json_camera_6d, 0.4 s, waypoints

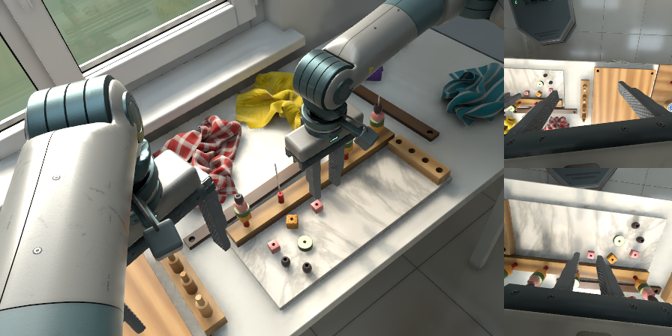R 138 31 841, 13 61 78, -83 50 -25, 36. L -88 134 539, 15 64 76, -69 61 -38, 128. Camera 780, -15 -64 -76
{"right": {"position": [0.138, 0.031, 0.841], "rotation": [0.545, 0.612, -0.573, -0.828, 0.502, -0.251], "gripper": 0.036}, "left": {"position": [-0.088, 0.134, 0.539], "rotation": [0.705, 0.466, -0.535, -0.692, 0.615, -0.377], "gripper": 0.128}}

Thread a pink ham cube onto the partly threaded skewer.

{"right": {"position": [0.127, 0.053, 0.879], "rotation": [0.532, 0.594, -0.604, -0.833, 0.496, -0.246], "gripper": 0.030}, "left": {"position": [-0.088, 0.133, 0.539], "rotation": [0.705, 0.466, -0.534, -0.692, 0.615, -0.377], "gripper": 0.128}}
